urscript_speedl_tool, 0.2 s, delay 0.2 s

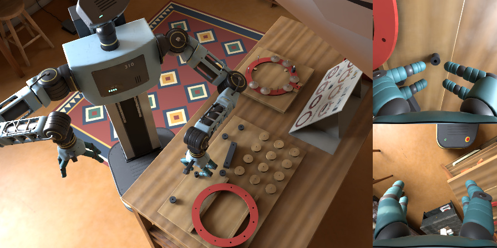R -439 1033 596, 0 100 0, 92 0 39, 112, tips 19 -66 131, 19 66 131, -19 66 131, -19 -66 131. L -39 1220 654, 0 100 -1, -85 0 53, 28, tips 18 22 109, 19 -22 109, -19 -21 109, -19 22 109. Base. Camera 1248, -6 81 58, 100 7 0

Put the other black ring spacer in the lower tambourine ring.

speedl(in_tool([0.000, 0.000, 0.000, 0.00, 0.00, 0.00]), a=5) # right
rq_move(0) # right
set_thumb([0.000, 0.000, 0.000]) # right
set_index([0.000, 0.000, 0.000]) # right
set_middle([0.000, 0.000, 0.000]) # right
set_ring([0.000, 0.000, 0.000]) # right
speedl(in_tool([-0.001, -0.001, 0.026, 0.00, 0.00, 0.00]), a=5) # left
rq_move(191) # left
set_thumb([0.000, 0.000, 0.000]) # left
set_index([0.000, 0.000, 0.000]) # left
set_middle([0.000, 0.000, 0.000]) # left
set_ring([0.000, 0.000, 0.000]) # left
set_base([0.000, 0.000, 0.00])
